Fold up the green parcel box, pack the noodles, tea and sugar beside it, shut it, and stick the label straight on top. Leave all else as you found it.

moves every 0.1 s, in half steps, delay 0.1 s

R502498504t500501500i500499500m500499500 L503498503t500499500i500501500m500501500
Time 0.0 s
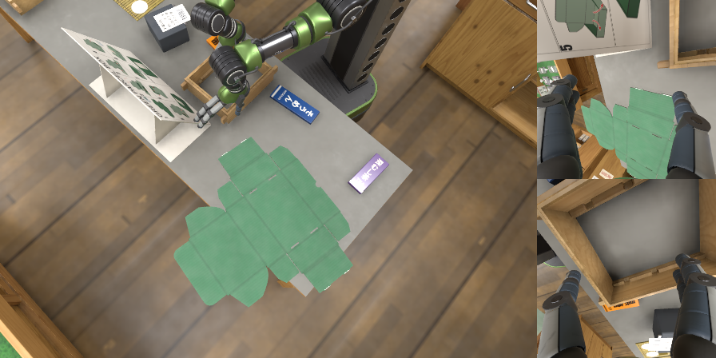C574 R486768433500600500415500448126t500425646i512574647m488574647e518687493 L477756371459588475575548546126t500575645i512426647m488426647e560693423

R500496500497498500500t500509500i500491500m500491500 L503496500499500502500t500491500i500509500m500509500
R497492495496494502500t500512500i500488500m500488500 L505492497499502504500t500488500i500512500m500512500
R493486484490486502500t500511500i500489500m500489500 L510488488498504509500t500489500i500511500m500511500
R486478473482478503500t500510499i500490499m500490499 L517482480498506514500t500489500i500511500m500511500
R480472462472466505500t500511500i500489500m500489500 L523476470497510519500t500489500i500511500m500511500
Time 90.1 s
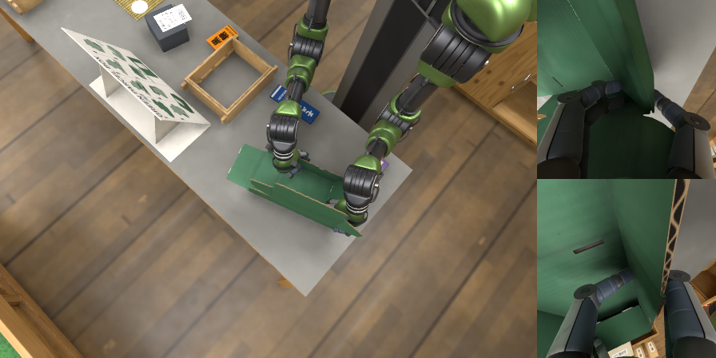C574 R542788341547588505549468581000t500503639i512513645m488518646e547754433 L563779296470595496561515422036t500542645i512485642m488492641e617760374

L506524536483472480500t500487499i500498503m500495504
L508524531483470486500t500471496i500508499m500505500
L509524523487470491500t500455490i500520493m500517493
L507524519491472492500t500452487i500521491m500518491
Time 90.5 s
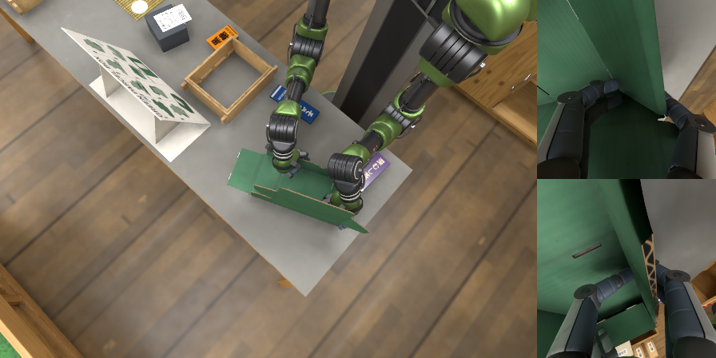C574 R541788341547588505549469581000t500503639i512513645m488520647e547754433 L564781299481596482572501431042t500548645i512487643m488491643e621760376

L506522518498474493500i500515493m500514493
L503522515501476493500i500508497
L500522513504478495500t500455488i500504499
L498522512504480498500m500514495
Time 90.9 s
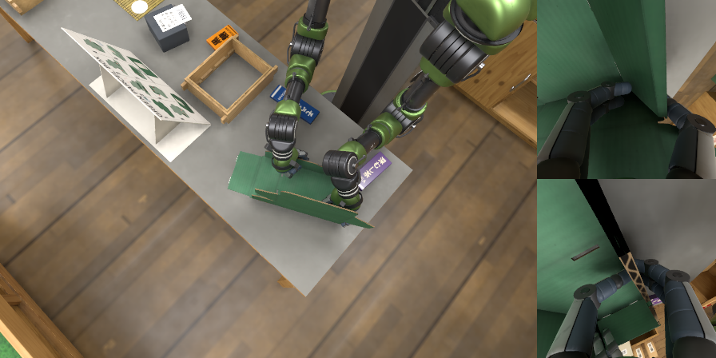C574 R541788341547588505549469582000t500502640i512512645m488520647e547754432 L566782300486596478577496436035t500547644i512499639m488490641e621759376

L497520510504482498500
L497520510
hold
hold
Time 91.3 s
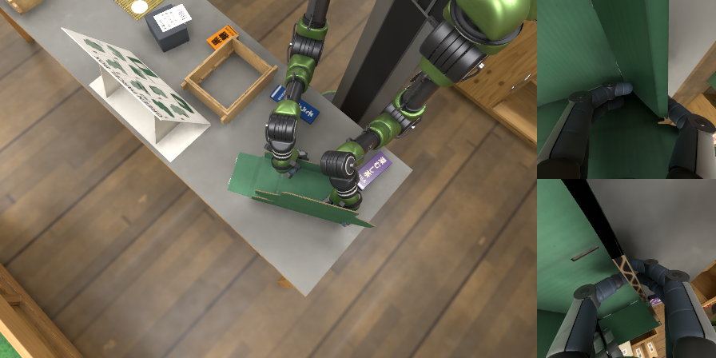C574 R541788341547588505549469582000t500502640i512512645m488520647e547754432 L566782300488597477578495438035t500547644i512499639m488490641e621760376

L498520509
L499520510505486504500
L501520508509486508500
L502520507512486513500
L503520505518484518500
L503520505522484524500
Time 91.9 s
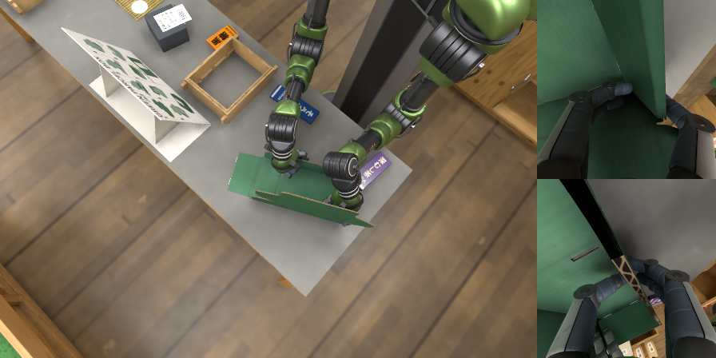C574 R541788341547588505549469582000t500502640i512512644m488520647e547754432 L566782300484597480578499437035t500545644i512499639m488489642e621760376

L503522505525486529500
L503522505527486533500
L503522505528486535500
L503522505530486536500
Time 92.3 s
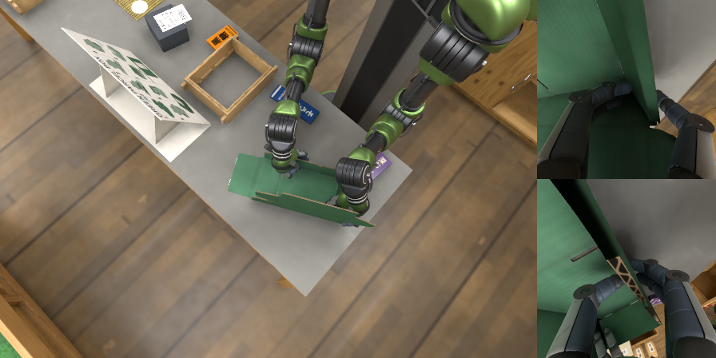C574 R541788341547588505549469582000t500502640i512511644m488519647e547754432 L567782299472595489577515438032t500542644i512498639m488487643e620760377

L502522507531486534500m500519493
L499522507531484534500
L498522509531484532500t500461489i500504498m500521491
L497522510526484528500
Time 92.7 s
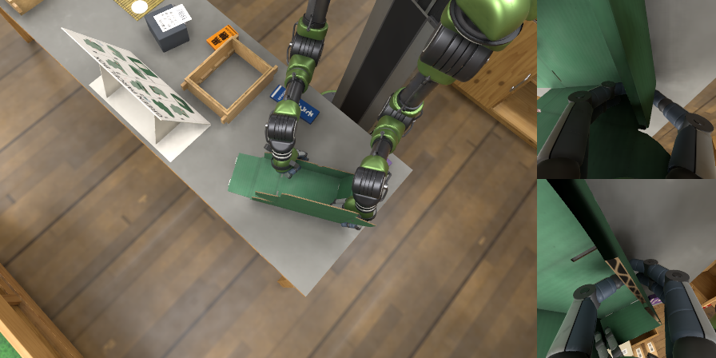C574 R540788341547588505549469582000t500502640i512511644m488519647e547754432 L569782298458591500573533440031t500539643i512498640m488484645e619760378

L494522513520484517500
L491520513510484506500i500505498m500524489
L489522517501484493500
L487524518493482481500
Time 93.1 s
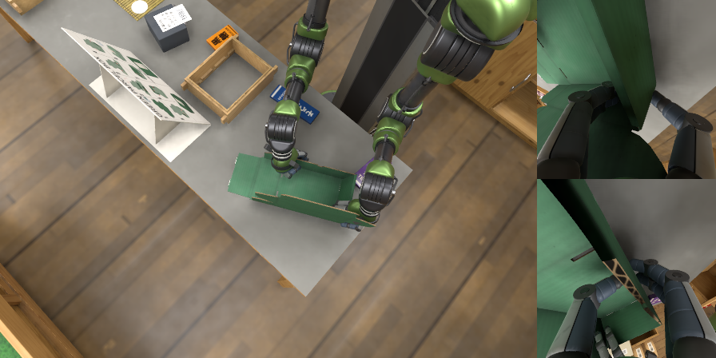C574 R540788341547588505549469582000t500502640i512511644m488519647e547754432 L569782298454589502571538441030t500537643i512498640m488483646e618760378

L486526520488482471500
L484530518483484464500
L486530517481484463500
L486530514480484462500
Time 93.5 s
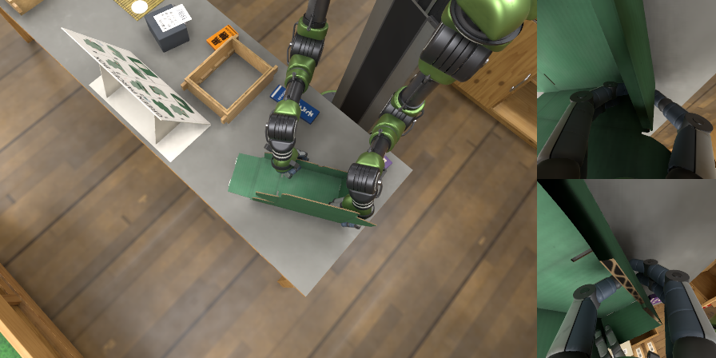C574 R541788341547588505549469582000t500502640i512511644m488519647e547754432 L568783299467594492576521438030t500540644i512500639m488485643e620759378

L487528512482484466500
L488526511485484471500m500521494
L489522509491484482500
L492520509495484490500
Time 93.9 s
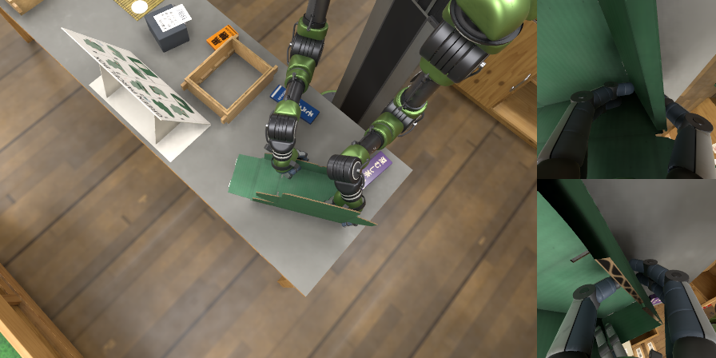C574 R541788340547588505549469582000t500501640i512511644m488519647e547754432 L568785299484597480578500437031t500543645i512501638m488487641e622759378

hold
hold
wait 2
R512496492 L495516506503486497500
R509494492 L495514506501488498500
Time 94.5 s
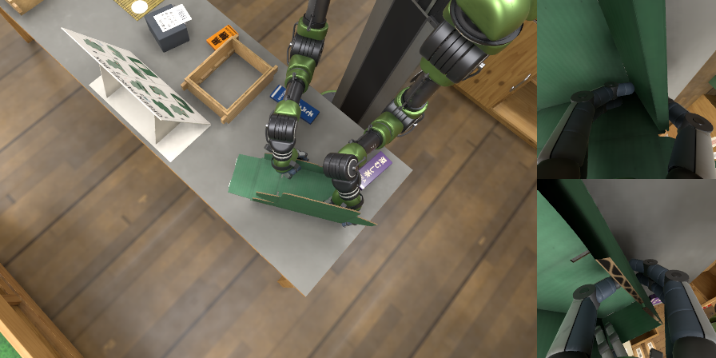C574 R541788340547588505549469581000t500501640i512511644m488519647e547754432 L568785300486597478578497438032t500543645i512501638m488488641e622759378

R505490494497504500500 L496510505501492498500
R500484497 L496504505500494500500
R498482499497504503500 L495500503500496500500
R497482500 L492498503498498499500
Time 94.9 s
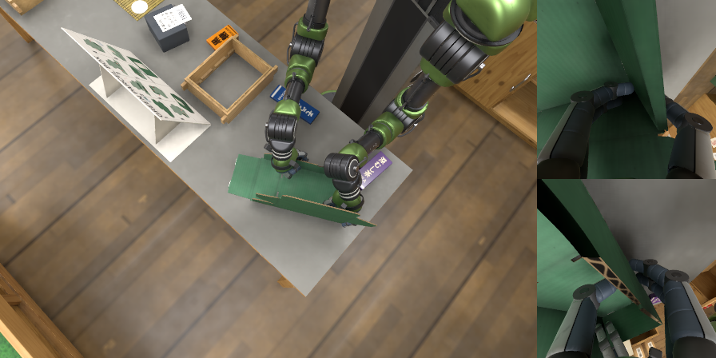C574 R540787340546589504550470582000t500501640i512511644m488519647e547754432 L568785299485597479576497435030t500540645i512501639m488487643e623759378

R500486500 L486498498497502500500
R501490498 L478498495497506500500
L468498491497510500500i500505497m500521491
L461500488498516499500
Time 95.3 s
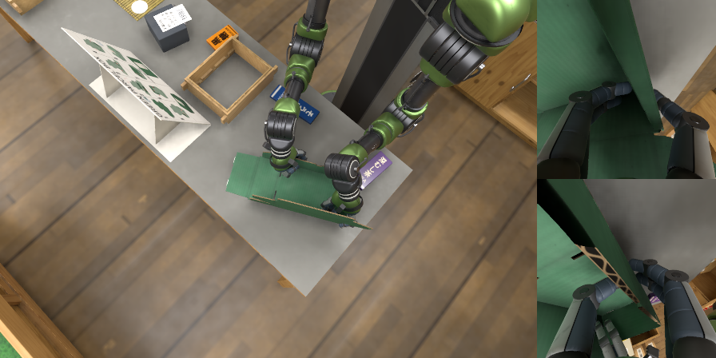C574 R539786341546589504550471581000t500501640i512511644m488519647e547754432 L566785298484596479573497432029t500538645i512498640m488486644e622759378

L454500487498518499500
L451500487498520499500
L449500488498522499500
Rm500475489 L450500491497522500500
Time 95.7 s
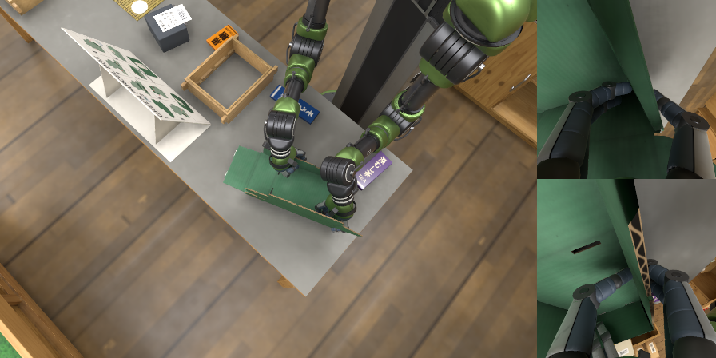C574 R539786341546589504551471581000t500501640i512512645m488517646e547754433 L559784295481597482562497422029t500538645i512499639m488487644e619760374

L451502493497522500500
R508498497t500519487i500478489 L454502495497518500500
R507500495 L460500498498514499500
R507504495 L470500501498508499500t500471492i500504498m500516493
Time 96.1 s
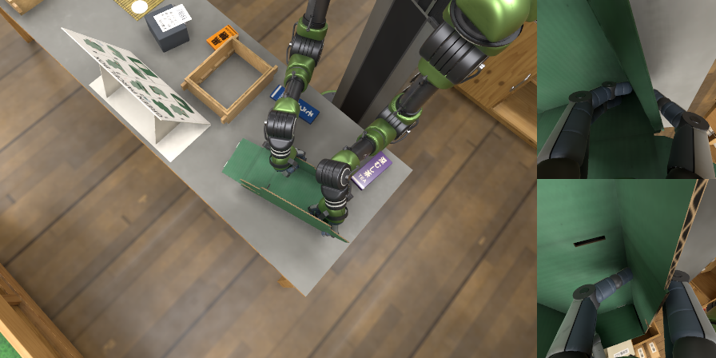C574 R539786341546589504551470581000t500501640i512513645m488516646e547754433 L553785293479596484552497415029t500538645i512499639m488487644e617760372

R507508495 Lt500490498i500501499m500506498
R507510495 Lt500501500i500499500m500499500
R505510497i500476488m500478490 L496500505t500501500i500497501m500497501
L502498501500494503500t500501500i500496501m500494501
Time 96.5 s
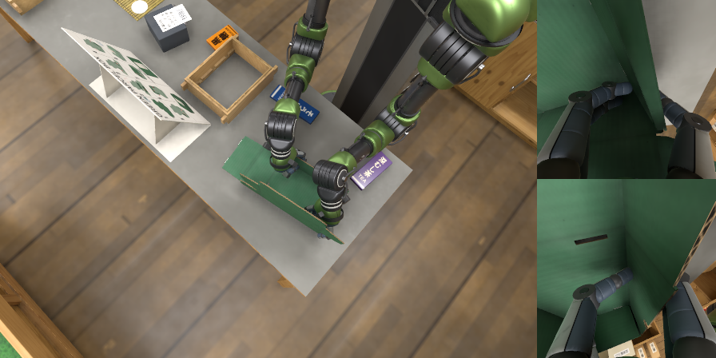C574 R539788341546589503551471581000t500501640i512513645m488515646e547754433 L551785293479597484549497413035t500544645i512498639m488487644e615760371

R501504498 L507496498503494503500t500500499i500495501m500494501
L512494495503492503500t500505500i500474505m500480502
Rt500517489i500478489m500480491 L515492492503492503500t500506501i500466506m500480502
Rt500512493i500483492m500485494 L516490490503492503500t500506501i500461504
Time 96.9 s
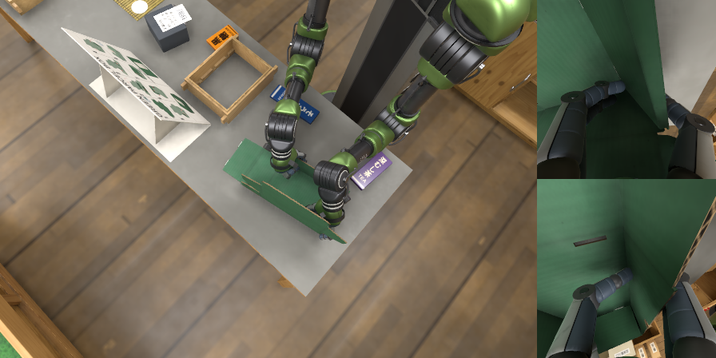C574 R539788340546589503551471581000t500501640i512513645m488515646e547754433 L552784292478596485552499415058t500548645i512477644m488471646e615760371

Rt500511494m500486495 L516490490503494503500t500502500i500468500m500492500
L516492490503494503500t500497500i500478498m500496500
L515494492503494503500t500494500i500489499
Lt500493500i500505501
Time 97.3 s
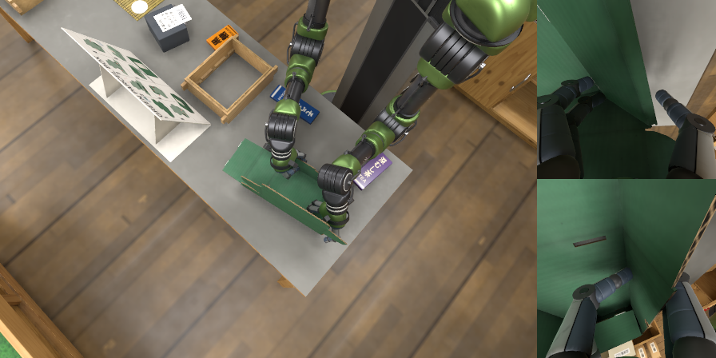C574 R539788340546589503551471581000t500501640i512513645m488515647e547754433 L554783291477596486555501416078t500549646i512446645m488462646e614760370

L507496498t500493500i500514502
Lt500493500i500516502
Li500515501
Li500512500
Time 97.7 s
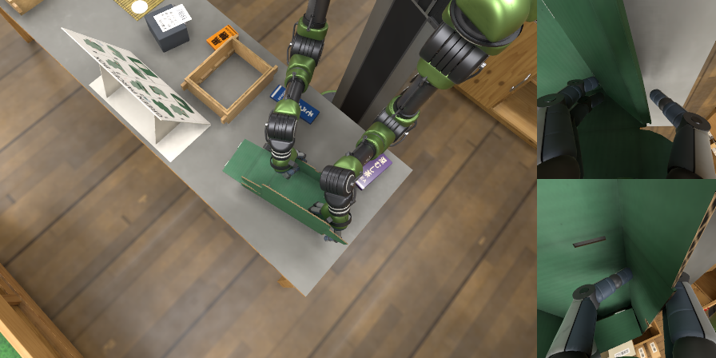C574 R539788340546589503551471581000t500501640i512513645m488515647e547754433 L555783290477596487556502417064t500540646i512458647m488462646e614760370

L502498501500500500500i500509499
Li500507499
hold
hold
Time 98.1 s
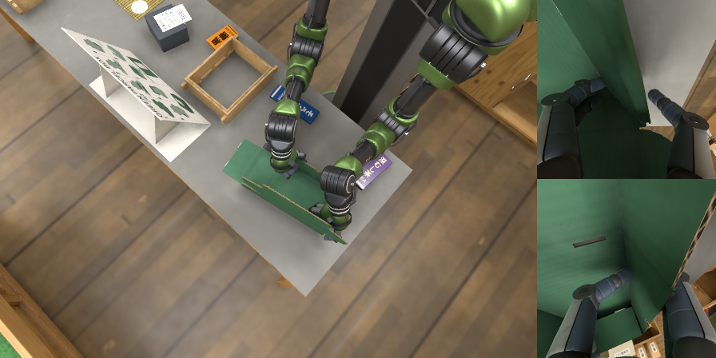C574 R539788340546589503551471581000t500501640i512513645m488515647e547754433 L555783290477596487556502417060t500539646i512464646m488462646e614760370

Lt500501500i500502500m500499500
L502498501500498500500t500504500i500498500m500496500
Rt500513492i500482491m500485494 L503498503500496500500i500497500
Rt500516490i500479489m500482492 L506498502498494499500i500497500
Rt500512493i500483491m500486494 L507498504497494500500t500501500i500497501m500499500
